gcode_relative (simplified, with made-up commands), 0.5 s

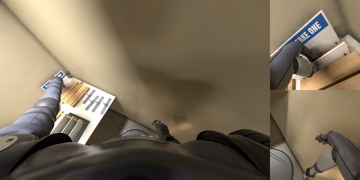R 174 -142 899, -6 11 -99, 100 8 -5, 96, tips 15 -12 123, 21 106 124, 4 106 125, -13 107 122, -28 104 102. L 572 658 877, 6 10 -99, -45 -88 -12, 0, tips 15 -38 124, 23 -53 125, 6 -53 124, -10 -40 64, -21 -39 57. Base. Camera 117 -1 1584, 50 -1 -87, -2 -100 0

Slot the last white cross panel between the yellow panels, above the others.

T2 G91 G1 X-13.1 Y-3.1 Z43.4 A0.0 B0.0 C0.6 S0.0
T2 M100 (index) -0.3 1.0 -0.1
T2 M100 (middle) 0.1 0.3 -1.0
T2 M100 (ring) 0.2 0.2 -4.5
T2 M100 (little) 0.0 -0.1 -2.9
